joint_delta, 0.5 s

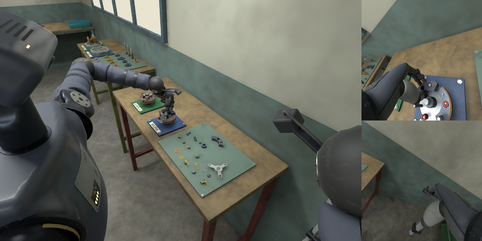R joints 100 60 -62 111 -101 98 -133, 506 -275 356, 0 0 -100, 100 0 0, 96, tips 15 -12 123, 21 106 124, 4 106 125, -13 107 122, -28 104 102. L joints 42 91 -57 109 48 -67 84, 450 556 70, 0 0 -100, -60 -80 0, 16, tips 15 -30 124, 24 -62 125, 6 -62 125, -10 -43 56, -22 -42 51. Torso joints 703. Base. Camera 234 -338 672, 24 77 -60, 95 -30 0

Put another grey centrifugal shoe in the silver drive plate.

R500500500500500500500500 L494508496496505537468485t501484495i499509497m499508497r499500501l500500501 B500500500
